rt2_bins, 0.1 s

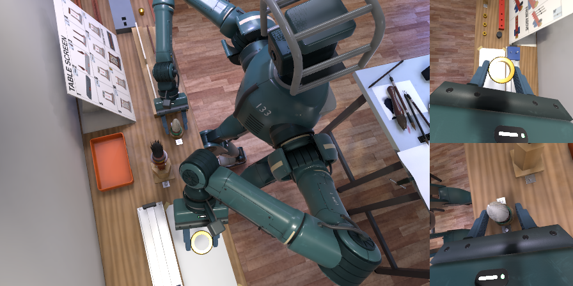R 339 -70 48, -1 62 -79, 100 -1 -1, 58. L 378 338 305, 11 60 -79, 99 -17 1, 51. Base. Camera 423 352 986, -20 -32 -92, -95 30 10

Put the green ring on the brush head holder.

0 128 128 130 129 128 128 120 128 128 128 128 128 128 160 128 128 128
